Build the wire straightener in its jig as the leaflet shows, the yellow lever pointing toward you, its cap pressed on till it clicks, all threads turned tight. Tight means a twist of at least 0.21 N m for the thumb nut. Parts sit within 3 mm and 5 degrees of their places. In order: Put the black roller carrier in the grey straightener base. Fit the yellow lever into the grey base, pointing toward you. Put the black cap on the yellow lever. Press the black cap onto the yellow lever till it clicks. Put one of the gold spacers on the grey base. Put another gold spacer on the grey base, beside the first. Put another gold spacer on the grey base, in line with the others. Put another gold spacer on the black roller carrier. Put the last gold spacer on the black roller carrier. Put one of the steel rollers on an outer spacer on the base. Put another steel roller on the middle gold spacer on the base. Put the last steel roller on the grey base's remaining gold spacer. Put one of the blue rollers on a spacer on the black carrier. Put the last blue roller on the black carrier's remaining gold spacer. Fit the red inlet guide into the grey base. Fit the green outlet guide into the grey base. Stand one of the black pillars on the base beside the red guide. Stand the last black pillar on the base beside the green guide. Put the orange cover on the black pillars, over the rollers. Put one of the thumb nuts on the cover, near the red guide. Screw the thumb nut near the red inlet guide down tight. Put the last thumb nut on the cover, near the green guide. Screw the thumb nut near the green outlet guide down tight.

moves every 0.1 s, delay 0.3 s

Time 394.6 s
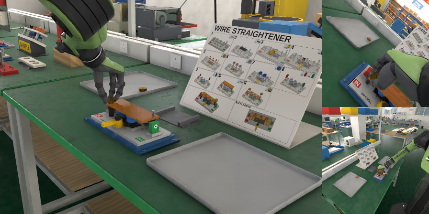C520 R464582499502600503562497578019t513530624i524562625m506568625r490543556e466511409

hold
hold
R502500498499508501500
R502500499499514502500
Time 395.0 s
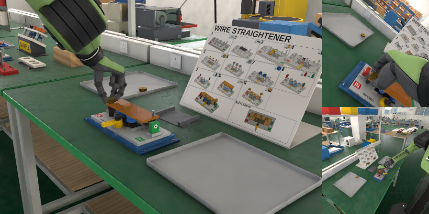C520 R464582499500600501573499569020t512530624i524562625m507567625r490543556e462516410

R502500499499512501500t512535484
hold
R502500498499502500500t515535484
hold
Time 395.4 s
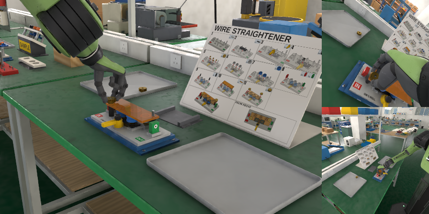C520 R465582499499600500580501560020t511530624i524563625m506567625r490543556e461519411

Rt512528489i497487495m499486494
Rt503510498i499496499m500495499
R501499499t499499500i500501500m500501500
Rt499498500i500502500m500502500
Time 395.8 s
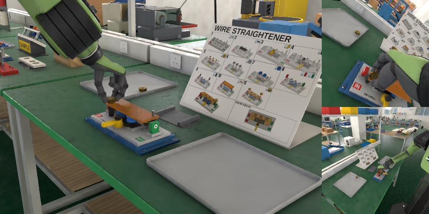C520 R465582499499600500581501559020t512530624i524563625m506566625r490543556e460520412

Rt500497500i500503500m500503500
Rt500497500i500503500m500504500
Rt502491500i499509500m500508500r500498504
R500500500500500500500t503493500i499510500m500505500r500499505
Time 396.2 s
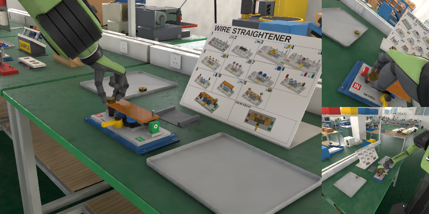C520 R465582499499600500581501558025t511527624i525566625m506568625r490543556e460520412

Ri499505500m500502500r500499505
R500498500t502498500i499501500m500501500r500499506
R499487501500500498500
R500477505501500497500r500499504
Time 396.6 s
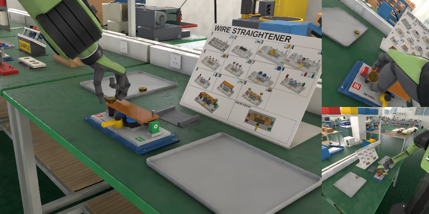C520 R465582498499600500581501558039t513520624i524574625m506575625r490542559e460520412

R503481521501500497500
R506491538501500497500
R508501549501499499500
R510506552500498499500
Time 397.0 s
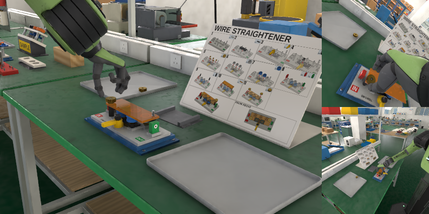C520 R465576500502600500581498558042t514518624i523575625m506576625r490540565e462518413

R513508551
R515507550499498500500
R516507549500498500500
R516507549500498500500
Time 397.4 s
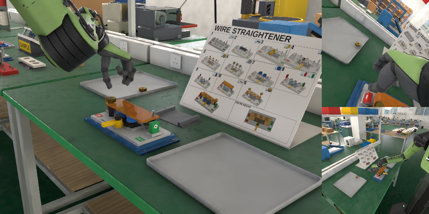C520 R469577520503600500580497559042t515518624i523575625m506576625r490540566e455530428

R518507549500497500500
R518507549500497500500
R519507548501497501500
R520508547501497501500
